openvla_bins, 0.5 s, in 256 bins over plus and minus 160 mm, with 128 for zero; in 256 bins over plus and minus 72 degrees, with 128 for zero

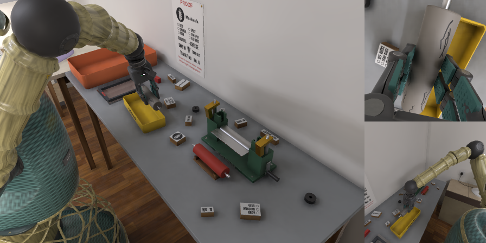R -132 -103 1145, 20 72 66, -86 46 -24, 39. Camera 722, -6 -79 -61

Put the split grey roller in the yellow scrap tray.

98 129 158 126 127 130 63
